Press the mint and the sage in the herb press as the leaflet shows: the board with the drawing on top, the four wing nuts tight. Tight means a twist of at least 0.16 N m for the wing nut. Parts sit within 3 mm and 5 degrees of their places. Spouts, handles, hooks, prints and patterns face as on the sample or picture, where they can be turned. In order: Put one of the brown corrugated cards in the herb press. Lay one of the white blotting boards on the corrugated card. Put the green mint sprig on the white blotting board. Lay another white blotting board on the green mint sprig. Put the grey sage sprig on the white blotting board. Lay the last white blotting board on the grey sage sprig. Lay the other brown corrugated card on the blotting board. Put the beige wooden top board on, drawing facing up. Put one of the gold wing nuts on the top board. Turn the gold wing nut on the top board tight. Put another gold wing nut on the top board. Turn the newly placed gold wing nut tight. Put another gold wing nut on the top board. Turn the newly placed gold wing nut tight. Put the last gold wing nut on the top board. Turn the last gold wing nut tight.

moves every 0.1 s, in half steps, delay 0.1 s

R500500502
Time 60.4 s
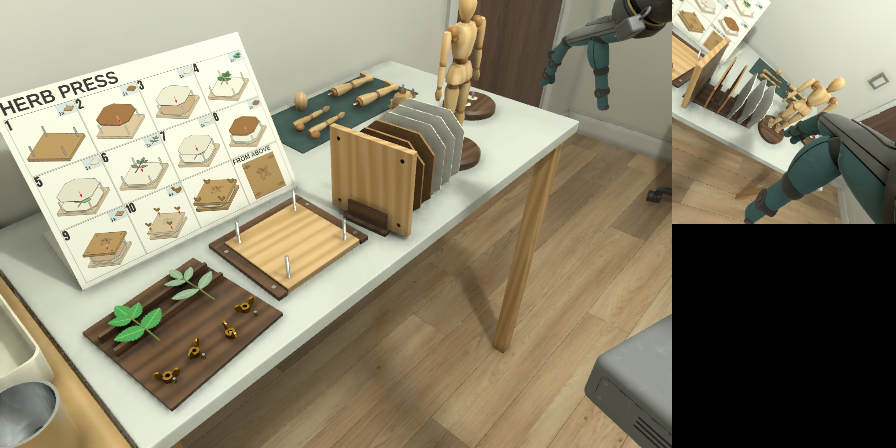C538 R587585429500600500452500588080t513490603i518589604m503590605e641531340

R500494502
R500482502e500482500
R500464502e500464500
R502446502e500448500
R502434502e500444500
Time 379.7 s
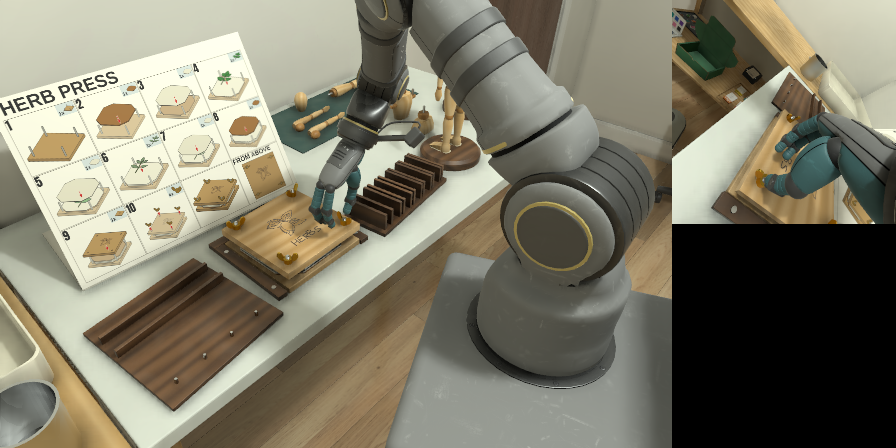C538 R504632421500600500427500432028t509520604i518560606m504560605e521533382

R465512467500492500500
R443498483500492500500t503500500
R450498520500492500500t502504500
R470502550500492500500t498508500
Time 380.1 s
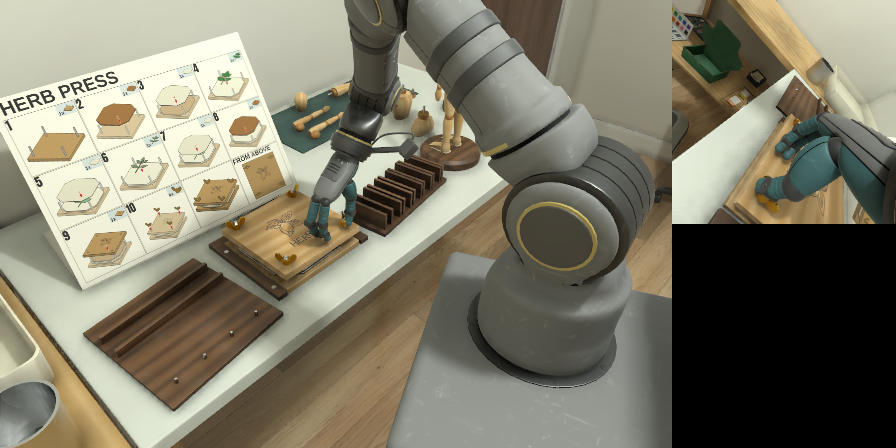C538 R500634417501600500430500429037t517510605i518560606m504560605e519533381

R495494556500490500500t494511500
R512482543502490502500t487508500
R517470509502490502500t479503500
R519468484502490502500t476498501
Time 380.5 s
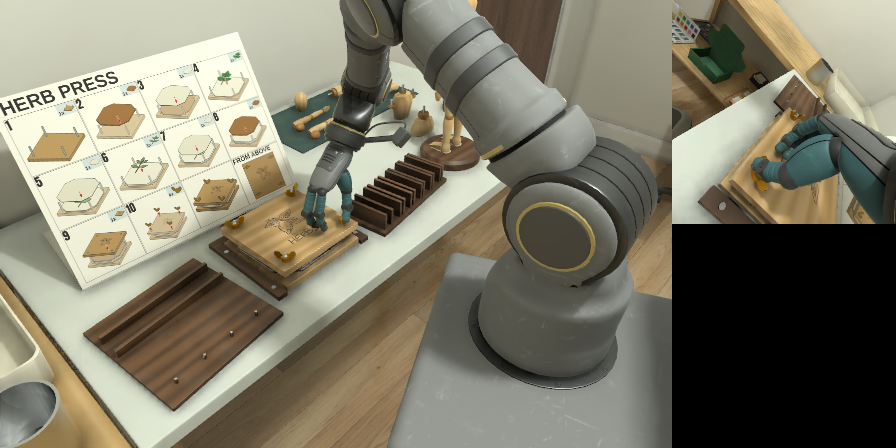C538 R500633423501600499433500426023t530524603i518560606m504560605e519537385

R528494480502490502500t476495501
R535522489500490500500t482495500
R519532484500490500500t485495499e492510503
R492524471500490500500t488493499e485506491
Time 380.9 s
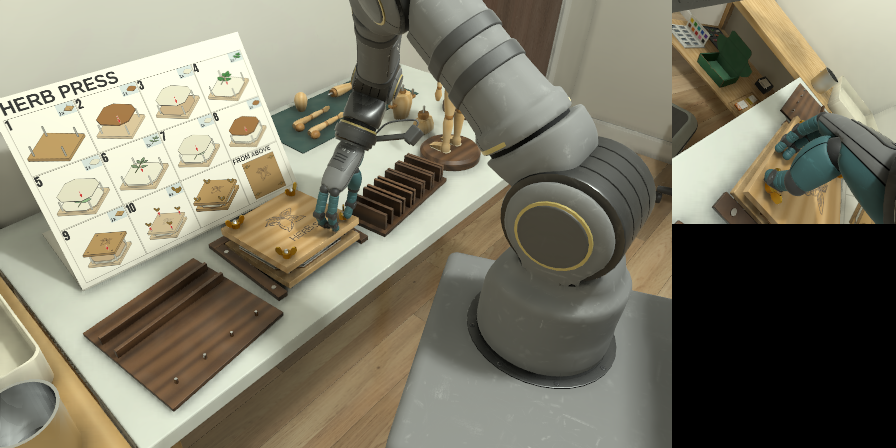C538 R505633420500600500437500423025t510523604i518560606m504560605e520534383

R460510471500490500500t501496500
R443500489500492500500t506500501
R450504524500492500500t508507500
R472506550498492500500t503513500
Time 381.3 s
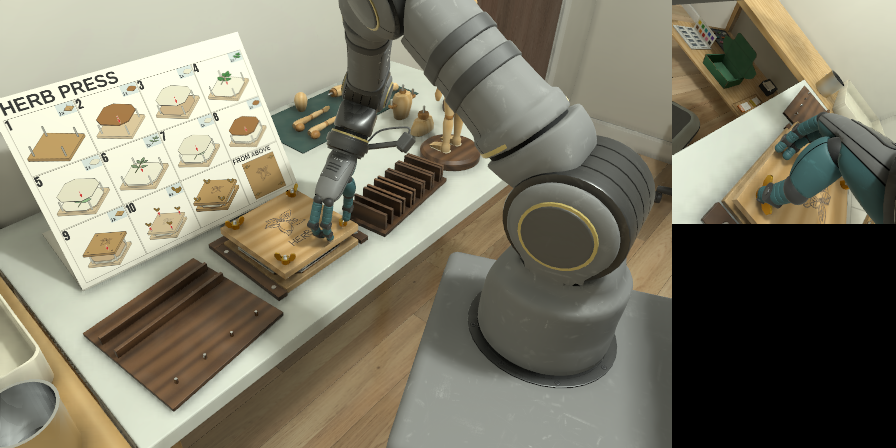C538 R501634417501600501440501420042t513506605i518560606m504560605e518535382

R496498550498490502500t496517499
R513484535500490502500t493515499
R518474501500490502500t488509499
R522472478500490502500t486504499
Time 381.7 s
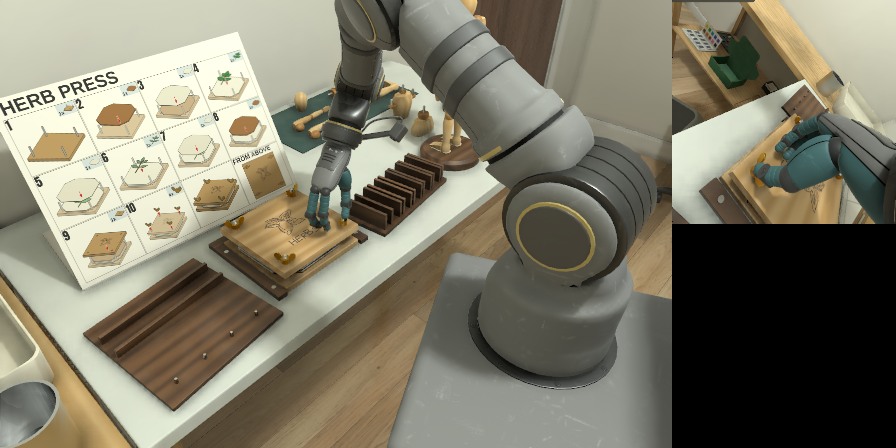C538 R501633423501600500444501417024t524523604i518560606m504560605e518538385

R534498475500490502500t487500499
R539526485500490500500t496495501
R520532478500490500500t500494501e492510501
R487524465498492500500t502494501
